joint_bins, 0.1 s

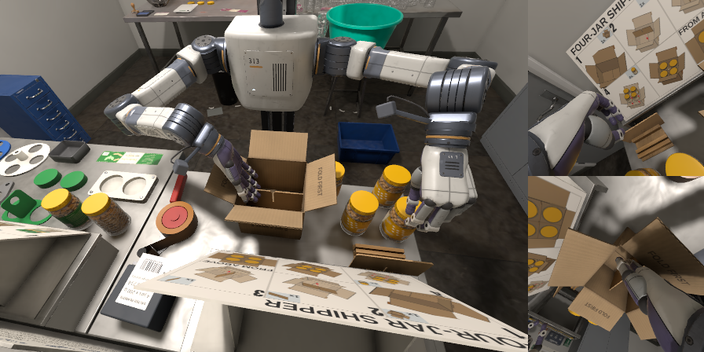R joints 78 33 -67 101 -78 67 -26, 521 50 195, 0 99 -14, 0 -14 -99, 30, tips 55 104 75, 27 143 97, 4 153 102, -17 145 98, -40 123 85. L joints 96 63 -76 97 72 -74 34, 615 345 231, 8 0 -100, -100 1 -8, 11, tips 15 -34 124, 24 -60 125, 6 -60 125, -10 -40 66, -21 -39 59. Torso joints 546. Base. Camera 883 122 635, -63 -14 -76, -16 99 -5

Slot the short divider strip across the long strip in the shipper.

128 128 128 128 128 128 128 79 128 128 128 128 128 128 128 128 128 128 128 128 128 128 128 122 128 126 125 126 135 126 30 128 128 128 128 128 128 128 128 128 128 128 128 128 128 128 128 128 128 128
